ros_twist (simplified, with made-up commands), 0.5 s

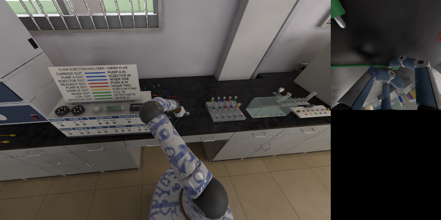R 644 -50 1, 36 -37 -86, 61 -61 51, 27, tips 0 28 102, 16 9 133, -16 9 132. Base. Head -5 47. Camera 20 144 748, 68 -6 -73, -9 -100 0

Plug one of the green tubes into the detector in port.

twist: {linear: {x: 0.000, y: 0.000, z: 0.000}, angular: {x: 0.00, y: 0.00, z: 0.00}}
gripper: {position: 0.010}
thumb: {thumb_x: 0.000, thumb_y: 0.000, thumb_z: -0.003}
index: {index_x: -0.042, index_y: -0.024, index_z: -0.028}
middle: {middle_x: 0.042, middle_y: -0.024, middle_z: -0.028}
cmd_vel: {linear: {x: 0.000, y: 0.000}, angular: {z: 0.000}}
head: {pan: 0.00, tilt: 0.00}
